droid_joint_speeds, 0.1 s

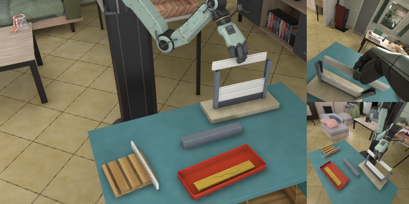R joints -57 33 107 -19 -103 37, 466 517 1096, -1 20 -98, 97 23 4, 4, tips 20 44 148, 31 67 150, 7 67 150, -13 52 67. Torso joints 678. Camera 1800 155 1900, -80 -2 -61, 3 100 -7

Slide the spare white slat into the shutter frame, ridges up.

[-0.09, 0.04, -0.12, -0.05, 0.06, 0.09, 1.00, 0.000, 0.000, 0.000, 0.000, 0.000, 0.000, 0.000, 0.000, 0.000, 0.000, 0.000, 0.000, 0.000]
